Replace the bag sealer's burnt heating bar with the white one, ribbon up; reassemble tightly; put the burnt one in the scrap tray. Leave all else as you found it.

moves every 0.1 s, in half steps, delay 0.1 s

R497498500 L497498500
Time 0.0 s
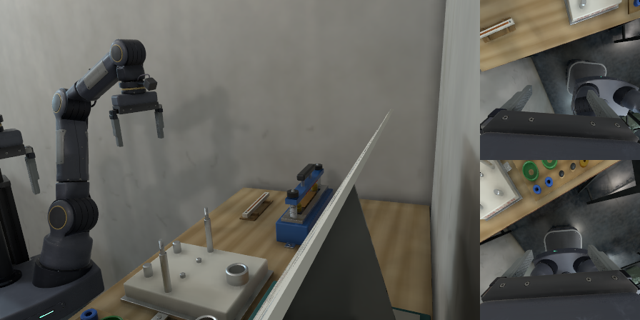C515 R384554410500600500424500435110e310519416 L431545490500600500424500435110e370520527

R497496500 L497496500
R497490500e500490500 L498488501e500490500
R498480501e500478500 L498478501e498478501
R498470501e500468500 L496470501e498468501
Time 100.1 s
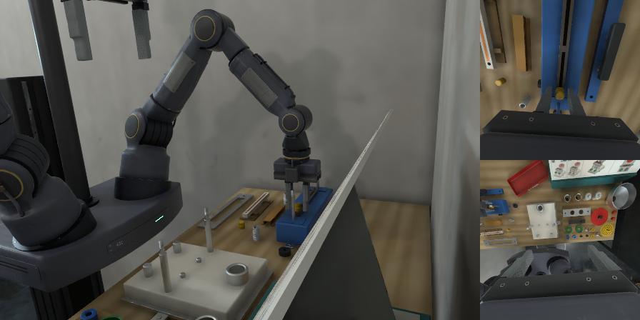C515 R457494389500600500456500410110e383459393 L534593466500600500589500455018e486477492

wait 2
L498496501
L500490500
L500484500
L500478500
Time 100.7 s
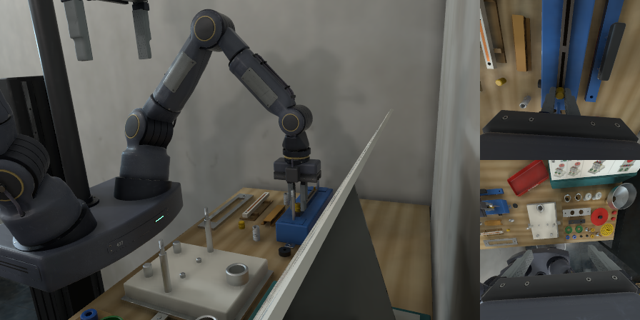C515 R457494389500600500456500410110e383459393 L534592466499600500589501455017e486477492

L498478501
L498484501
L485488504
L465488510
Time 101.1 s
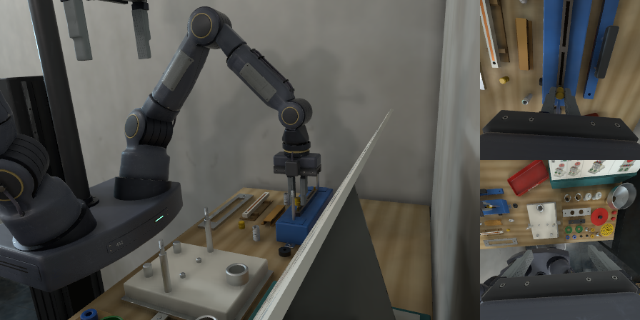C515 R457494389500600500456500410110e383459393 L533588467500600500589500455017e484475493

L444496516
L429514520
L422532524
L426542523
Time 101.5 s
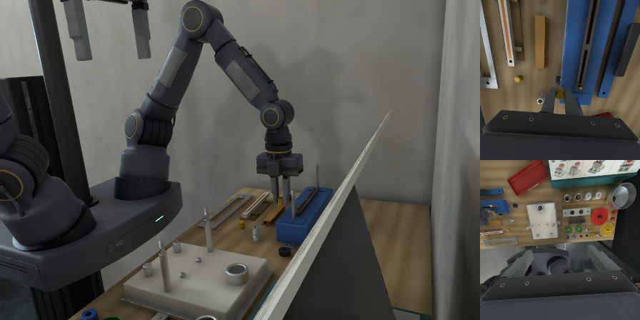C515 R457494389500600500456500410110e383459393 L521590470500600500589500455017e479471496

L437550520
L451560516
L469558509
L485548504
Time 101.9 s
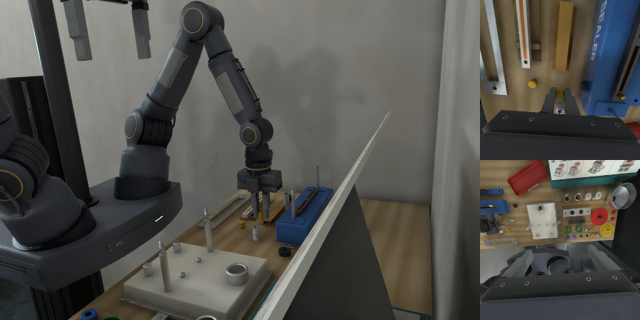C515 R457494389500600500456500410110e383459393 L509602474500600500589500455017e480472493

L496536501
L500526500
L498514501
hold
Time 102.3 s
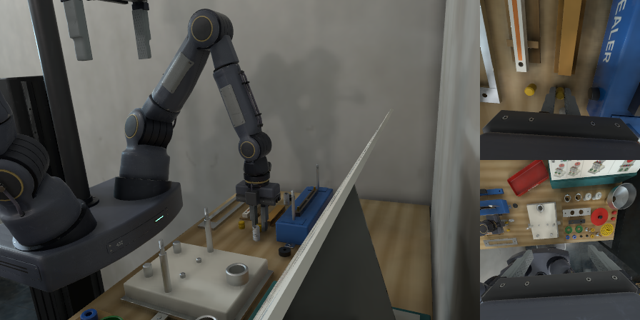C515 R457494389500600500456500410110e383459393 L508609474500600500589500455017e485477489

L498500501499500498517
hold
L500500500500500500500
hold
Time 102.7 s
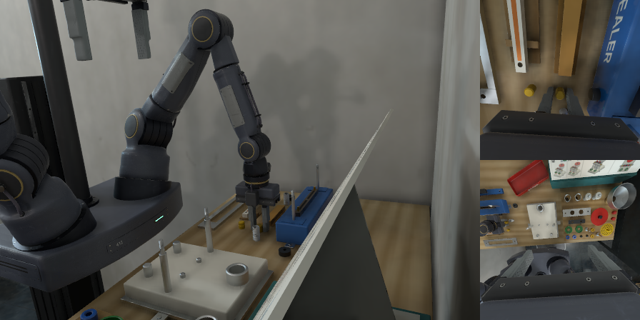C515 R457494389500600500456500410110e383459393 L508610474500600500589500455034e485477489

hold
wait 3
L498476501
L501452502500500500497e474470528
L522434508
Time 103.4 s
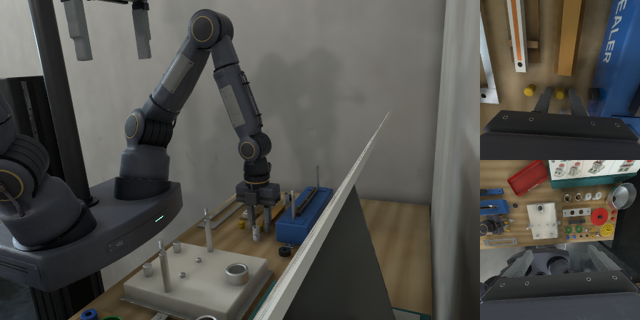C515 R457494389500600500456500410110e383459393 L508608474500600500589500455034e484476489

L549428517
L571440522
L588454527
L595470529
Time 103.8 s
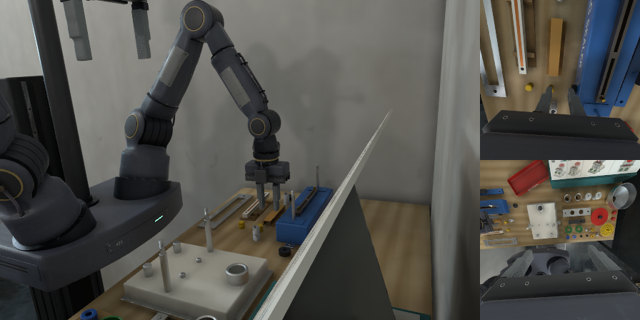C515 R457494389500600500456500410110e383459393 L518594477500600500589500455031e480471499

L592482529
L582498526
L566514522
L536528513
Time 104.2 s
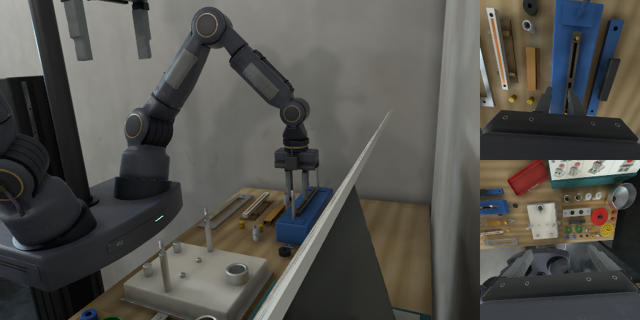C515 R457494389500600500456500410110e383459393 L538590483500600500589500455031e486475502

L512532506
L498520501
L497506500
hold
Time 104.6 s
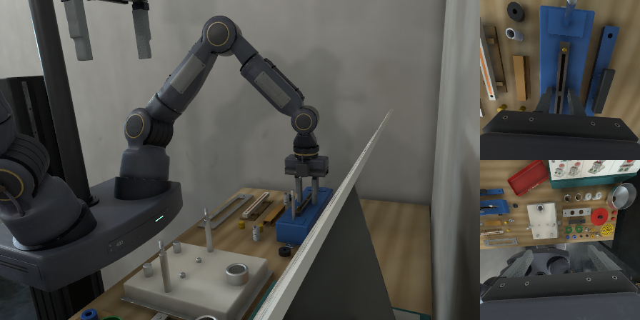C515 R457494389500600500456500410110e382459393 L543596484500600500589500455031e492480501

hold
hold
L498498501500500500478
hold
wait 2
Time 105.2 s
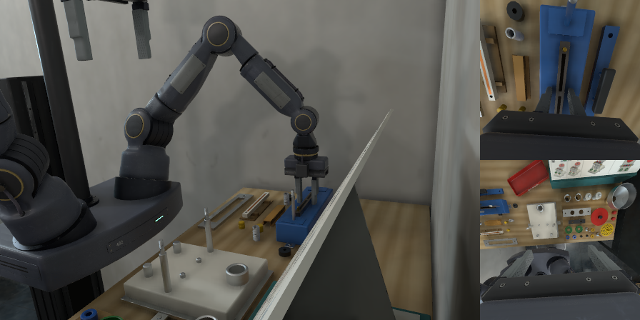C515 R457494389500600500456500410110e383459393 L543596484500600500589500455027e492480501

hold
hold
L497482500
L497454500
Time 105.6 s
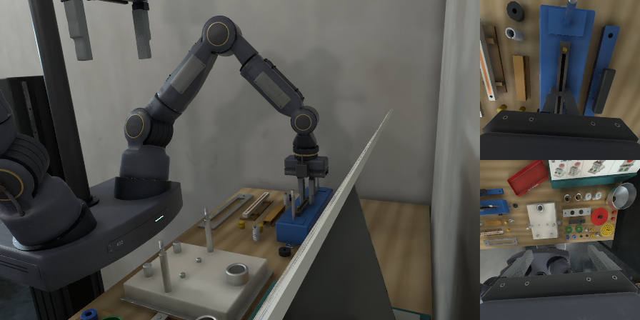C515 R457494389500600500456500410110e383459393 L543595484500600500589500455015e491480501

L508446488
L525464467
L543488445
L556506432
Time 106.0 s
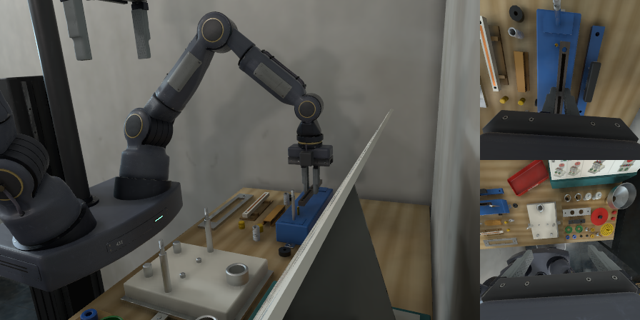C515 R457494389500600500456500410110e383459393 L546587479500600500589500455015e489478501

L558516428
L558522425
L557528427
L555534431
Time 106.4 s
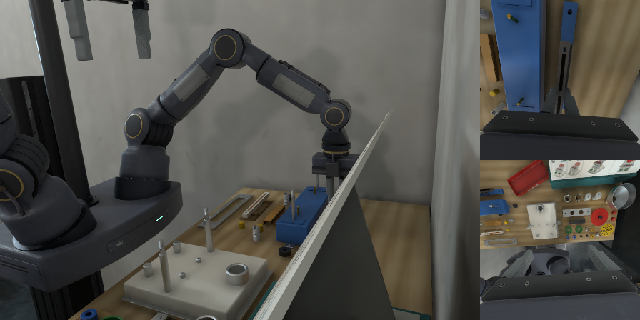C515 R457494389500600500456500410110e382459393 L559592464499600500589501455015e497489490

L550544437
L540554450
L528556468
L513548487
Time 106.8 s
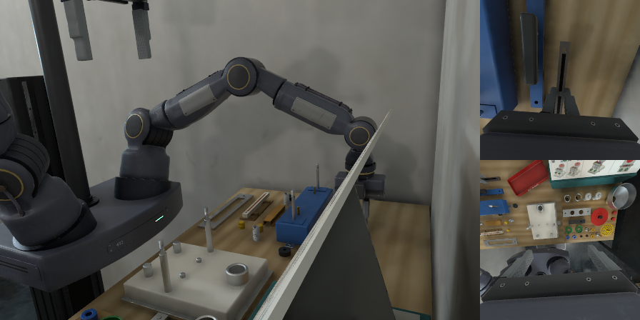C515 R457494389500600500456500410110e382459393 L569602451499600500589501455015e505507480

L502532499
L497524502
L497514502
L498504501
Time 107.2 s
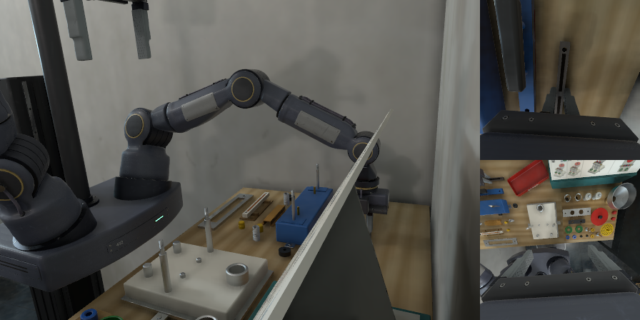C515 R457494389500600500456500410110e382459393 L570610450500600500589500455015e507514479

L498498501500500500517
hold
hold
hold
hold
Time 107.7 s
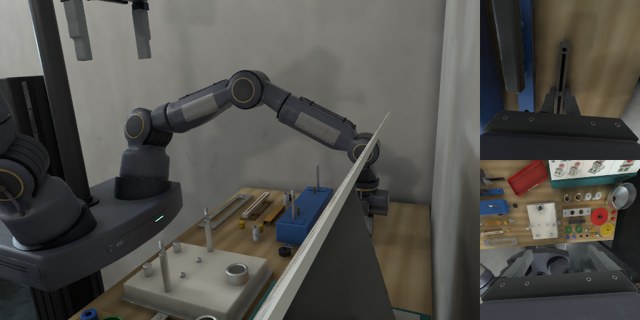C515 R457494389500600500456500410110e382459393 L570610450500600500589500455031e507514479

hold
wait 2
L498484501
L497466502
L486438511
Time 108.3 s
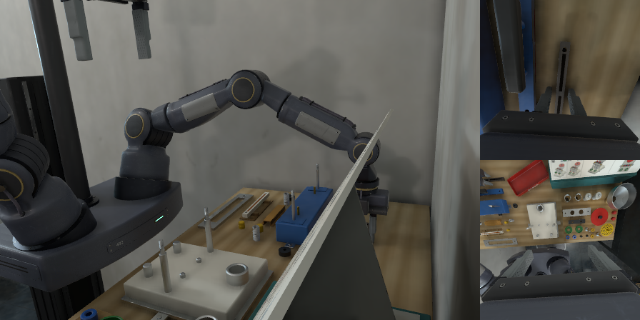C515 R457494389500600500456500410110e382459393 L570609450500600500589500455032e507513479

L472420525
L454424545
L438440560
L430458566e457416552
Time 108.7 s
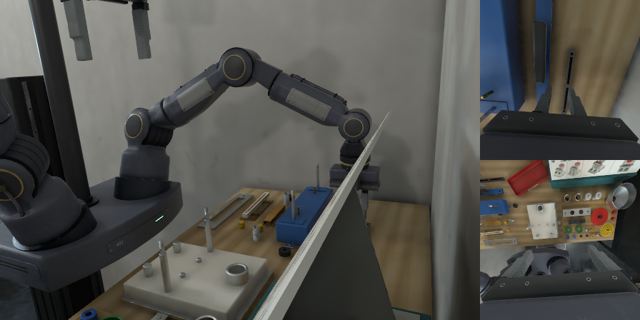C515 R457494389500600500456500410110e382459393 L565594456500600500589500455032e501498483

L426470571500498500500e457428555
L423482574e457438552
L422488575e456444550
L422492575e456452548
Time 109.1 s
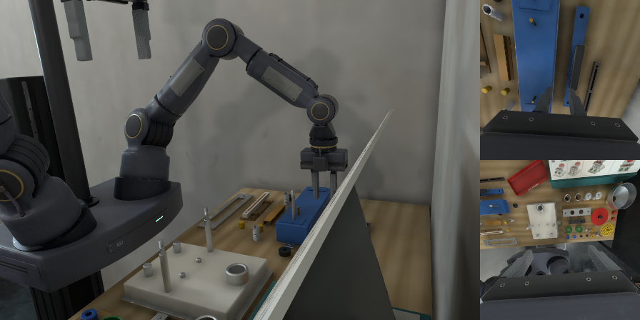C515 R457494389500600500456500410110e383459393 L549587471501600499590499456032e491481495

L422498575e458460546
L420502574e459466548
L422506575501498502500
L423510574
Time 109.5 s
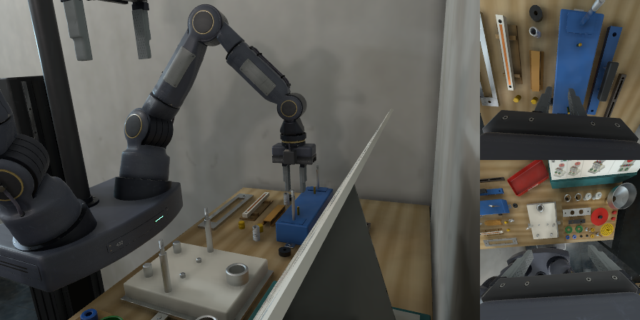C515 R457494389500600500456500410110e383459393 L531587489500600499590499456032e479470509

L423512574
L422518572
L427522569500498500500
L444524552
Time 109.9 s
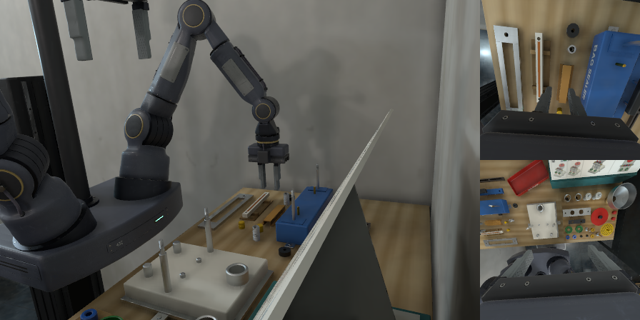C515 R457494389500600500456500410110e383459393 L516590503500600500590500457032e474467515

L462524536
L482516517
hold
hold
